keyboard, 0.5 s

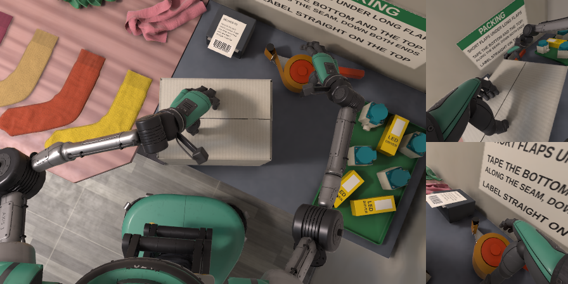R 255 1124 346, -33 94 11, 4 -10 99, 96, tips 15 -23 118, 21 115 118, 4 117 119, -12 117 116, -28 113 96. L -29 950 175, 13 99 -6, -57 3 -82, 61, tips 15 -9 124, 21 -84 125, 4 -85 125, -13 -85 122, -28 -87 109. Base. Camera 1199, -1 99 12, 100 1 0

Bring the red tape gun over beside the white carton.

R> d1 f34 s1 thumb 1 -1 0 index 0 5 -1 middle 0 2 0 L> x4 thumb -1 -1 0
